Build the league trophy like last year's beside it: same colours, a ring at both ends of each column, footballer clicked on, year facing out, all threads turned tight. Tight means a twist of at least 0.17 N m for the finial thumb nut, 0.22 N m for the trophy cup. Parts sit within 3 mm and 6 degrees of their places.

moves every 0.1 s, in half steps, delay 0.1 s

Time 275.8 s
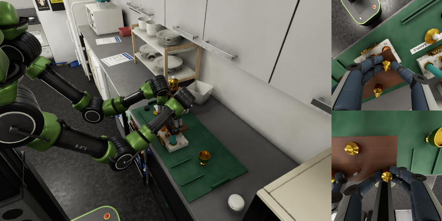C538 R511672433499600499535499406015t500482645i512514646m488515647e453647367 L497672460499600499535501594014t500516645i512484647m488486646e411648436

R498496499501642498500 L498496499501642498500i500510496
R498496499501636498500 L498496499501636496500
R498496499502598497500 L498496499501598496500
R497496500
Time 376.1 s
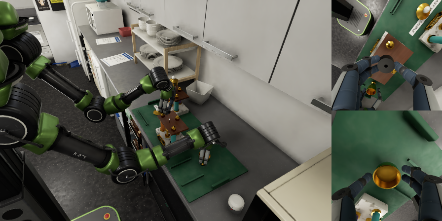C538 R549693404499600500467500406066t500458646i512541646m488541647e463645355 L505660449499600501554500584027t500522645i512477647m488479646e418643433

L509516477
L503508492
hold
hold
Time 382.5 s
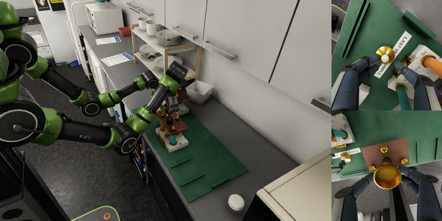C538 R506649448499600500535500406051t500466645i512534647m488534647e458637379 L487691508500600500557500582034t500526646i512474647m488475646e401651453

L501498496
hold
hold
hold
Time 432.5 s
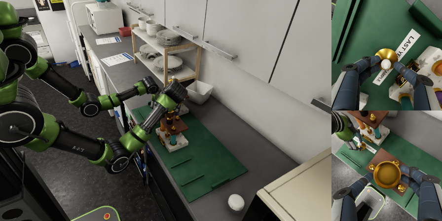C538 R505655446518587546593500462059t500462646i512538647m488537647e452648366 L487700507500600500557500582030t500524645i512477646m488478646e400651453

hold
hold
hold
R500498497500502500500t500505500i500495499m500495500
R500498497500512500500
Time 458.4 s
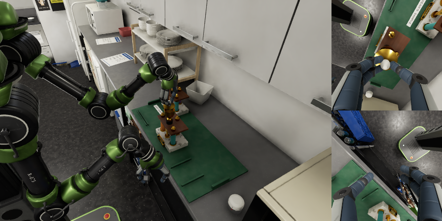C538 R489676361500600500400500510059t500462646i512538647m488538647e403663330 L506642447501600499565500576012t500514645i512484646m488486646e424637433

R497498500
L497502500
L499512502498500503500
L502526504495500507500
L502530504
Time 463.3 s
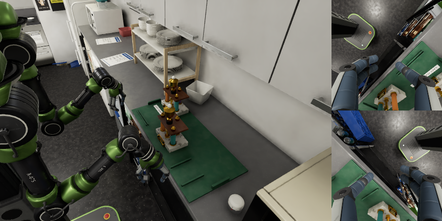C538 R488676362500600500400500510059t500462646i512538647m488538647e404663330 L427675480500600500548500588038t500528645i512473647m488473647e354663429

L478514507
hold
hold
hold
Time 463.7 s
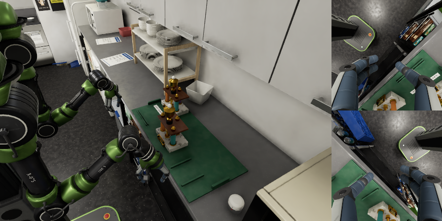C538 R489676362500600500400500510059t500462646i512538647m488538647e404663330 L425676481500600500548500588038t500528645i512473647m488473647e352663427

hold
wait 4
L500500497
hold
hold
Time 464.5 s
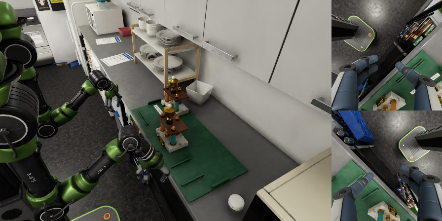C538 R489676362500600500400500510059t500462646i512538647m488538647e404663330 L425677480500600500548500588038t500528645i512473647m488473647e352663427

hold
hold
L498498499
hold
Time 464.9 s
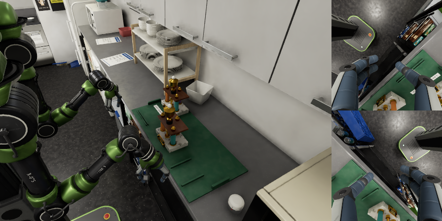C538 R488676362500600500400500510059t500462646i512538647m488538647e404663330 L425677480500600500548500588038t500528645i512473647m488473647e352663427

hold
hold
hold
hold
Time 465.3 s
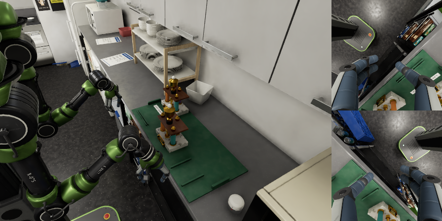C538 R489676362500600500400500510059t500462646i512538647m488538647e404663330 L425676480500600500548500588038t500528645i512473647m488473647e352663427

done
